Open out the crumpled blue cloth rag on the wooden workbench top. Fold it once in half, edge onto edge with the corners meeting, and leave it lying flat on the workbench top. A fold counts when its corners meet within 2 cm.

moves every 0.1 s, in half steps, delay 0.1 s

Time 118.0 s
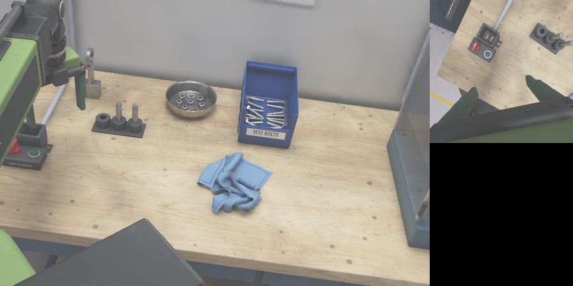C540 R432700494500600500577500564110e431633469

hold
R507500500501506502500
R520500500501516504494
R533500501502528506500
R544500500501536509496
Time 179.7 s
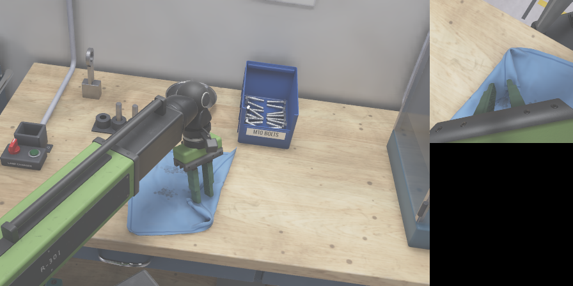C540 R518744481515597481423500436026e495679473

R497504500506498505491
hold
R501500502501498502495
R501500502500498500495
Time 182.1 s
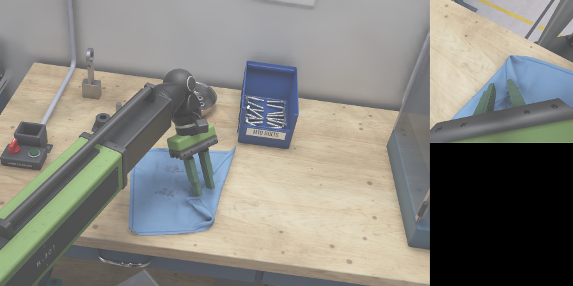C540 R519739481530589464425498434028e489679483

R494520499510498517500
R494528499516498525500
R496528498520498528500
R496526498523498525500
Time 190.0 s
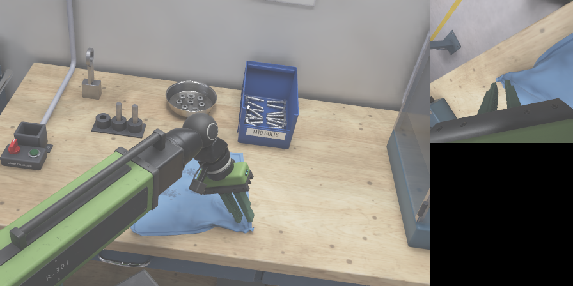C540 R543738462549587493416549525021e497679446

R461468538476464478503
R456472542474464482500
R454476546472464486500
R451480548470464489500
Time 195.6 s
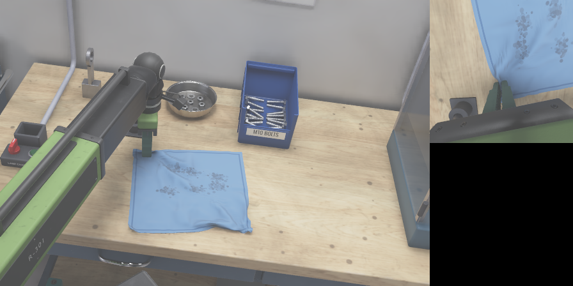C540 R481746519499600500509500400006e474679496

R518488487524500537500
R522480482525500541500
R521470478526500543500
R518458474526500543500
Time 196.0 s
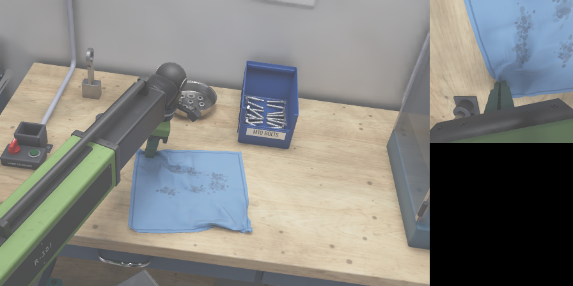C540 R483745518480597512507513401002e487680487

R519452472526500543500
R521444468526500543500
R522438459526500543500
R525432450526500543500
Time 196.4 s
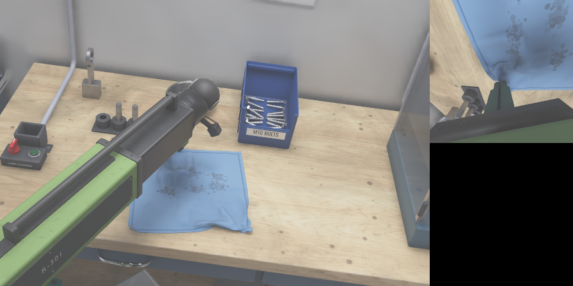C540 R487737513457587525502529404002e502679475

R529430437524500540500
R532436418520500535500
R532446401516500528500
R525464388510500517500
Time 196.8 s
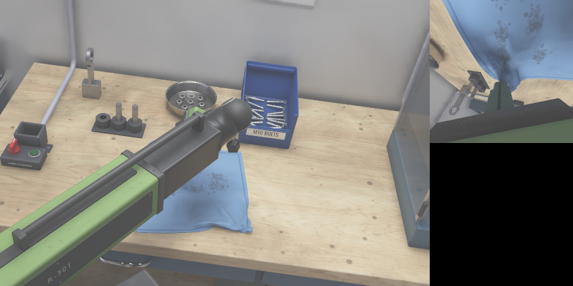C540 R491728505441572536495541409002e516679459

R515484381
R499510382496498495500
R486532385489498485500
R474552393482498476500
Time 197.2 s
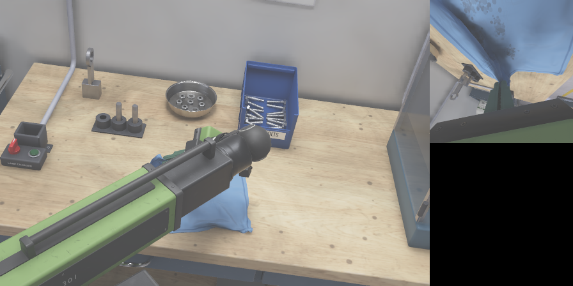C540 R495722484435564540490545411002e521679440

R468564405477500468500
R467568420471498464500
R467566437469496463500
R473560453464494467500
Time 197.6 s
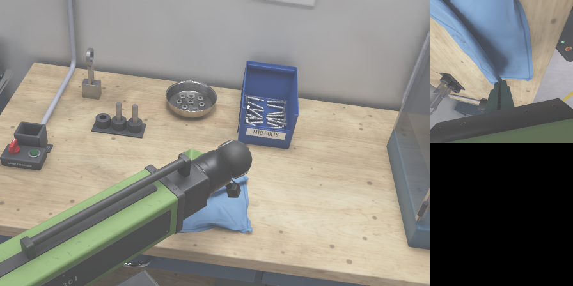C540 R491730469444576533496538408002e508679429

R480550462461494469500
R485542469459494470500
R488534474462494471500
R490526480471496474500
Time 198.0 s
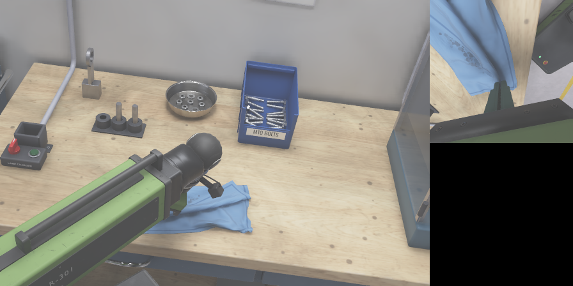C540 R486740460461591512505515401002e496679433

R494518485482496478500
R496510491491498487500
hold
hold
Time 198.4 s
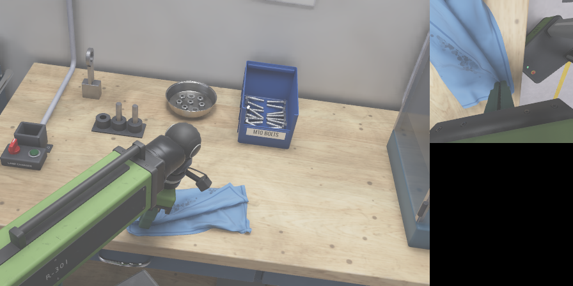C540 R485744457473596499509501400002e488679437

hold
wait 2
R500500500500500500512
hold
hold
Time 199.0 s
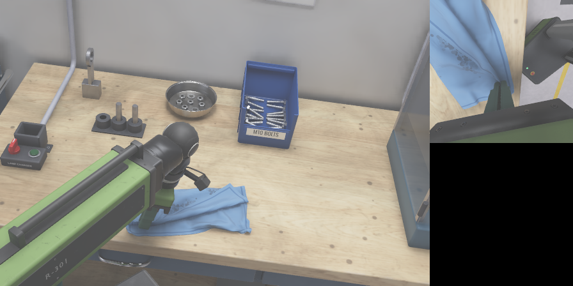C540 R485744457474597498509500400006e488679438

hold
R500498500494498499500
R500498500484498499500
R500498500474496494500
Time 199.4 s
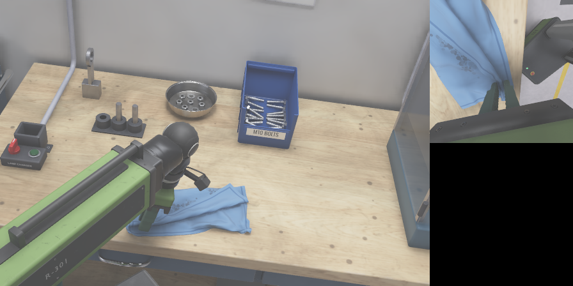C540 R485744457474597498509500400014e488679438

R500496500465496489500
R500494500462494481500
R500492500465494471500
R500492500470494462500
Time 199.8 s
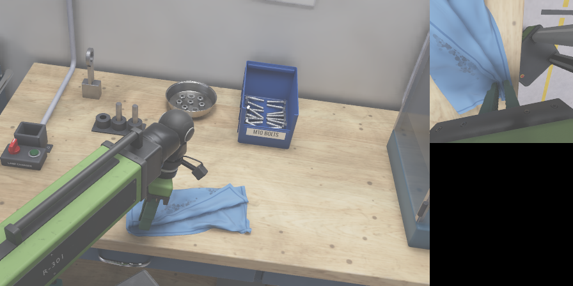C540 R485744456480596480511482402014e486679449

R499492498478494456500
R502490499486494453500
R504486499493492453500
R506482501498492452500
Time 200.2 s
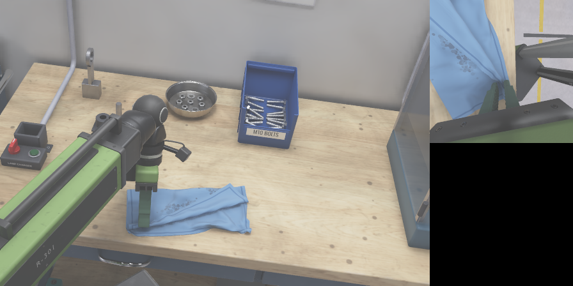C540 R485742456503594466507466406014e473679456

R510478503499492451500
R516470508502494452503
R525462514502494452500
R542454527497496455506
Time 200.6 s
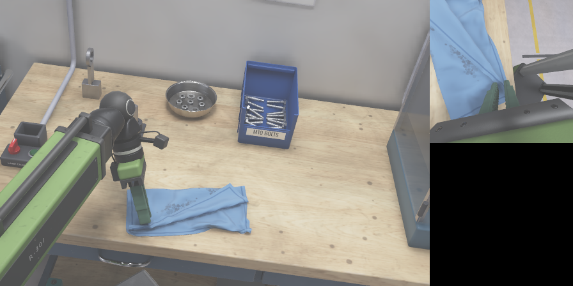C540 R486740456527590465502463407014e459680456

R563450543492500459500
R583456561491504467500
R596466574492508476500
R602480579497508485500
